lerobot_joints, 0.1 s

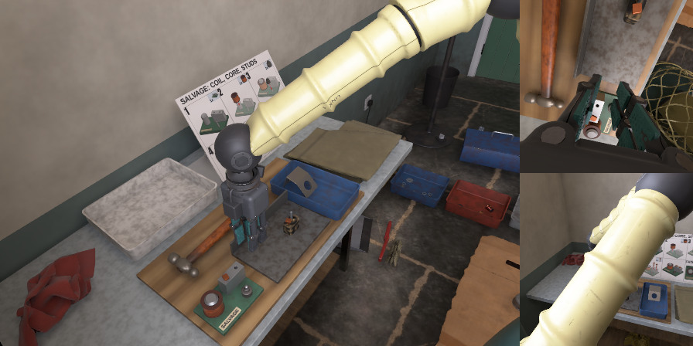R joints 130 6 56 106 127 58 -42, 614 149 124, 1 0 -100, -88 -47 -1, 27. Torso joints 525. Camera 100 297 718, 74 -26 -62, -39 -92 -8
{"j1.pos": 130.0, "j2.pos": 6.4, "j3.pos": 55.8, "j4.pos": 105.8, "j5.pos": 126.9, "j6.pos": 57.6, "j7.pos": -42.2, "grip.pos": 24, "t1.pos": 524.8}

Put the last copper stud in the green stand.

{"j1.pos": 129.7, "j2.pos": 11.4, "j3.pos": 53.3, "j4.pos": 106.9, "j5.pos": 125.1, "j6.pos": 58.2, "j7.pos": -45.9, "grip.pos": 24, "t1.pos": 524.8}
